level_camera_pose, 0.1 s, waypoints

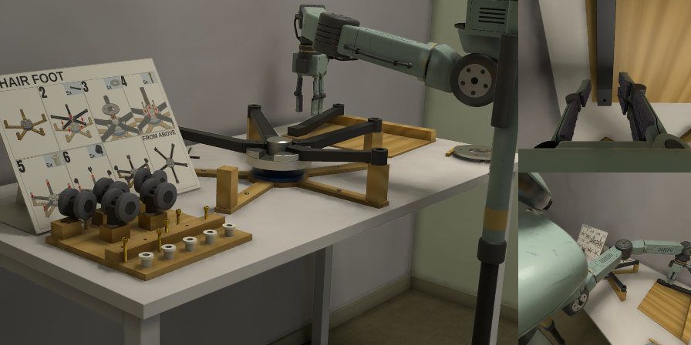R 148 435 2299, 0 100 -1, 80 -1 -60, 45. Base. Camera 513, 1 26 96, 100 -3 0
R537609825500600499580499440045 B500500500

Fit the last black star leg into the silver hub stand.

R537610825500600500580500440045
